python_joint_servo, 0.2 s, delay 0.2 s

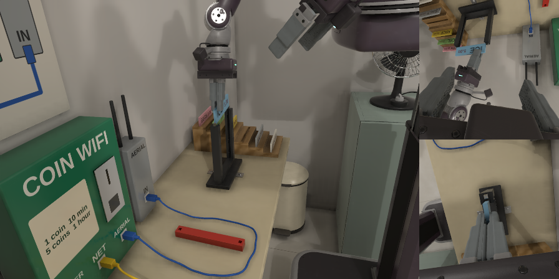R joints -40 71 -10 84 20 28 114, 433 179 233, 0 21 -98, 100 -1 -1, 5. L joints 79 -2 36 137 66 46 12, 234 314 404, 61 -29 -73, 45 89 2, 94. Torso joints 933. Camera 200 915 483, 31 -86 -41, -95 -30 -7
right.servo_j([-0.706, 1.242, -0.176, 1.465, 0.357, 0.497, 1.983])
right.gripper.move(0.005)
left.servo_j([1.384, -0.042, 0.621, 2.384, 1.143, 0.810, 0.209])
left.gripper.move(0.094)
torso.move(0.933)

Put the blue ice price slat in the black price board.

right.servo_j([-0.708, 1.269, -0.169, 1.443, 0.371, 0.483, 1.971])
right.gripper.move(0.000)
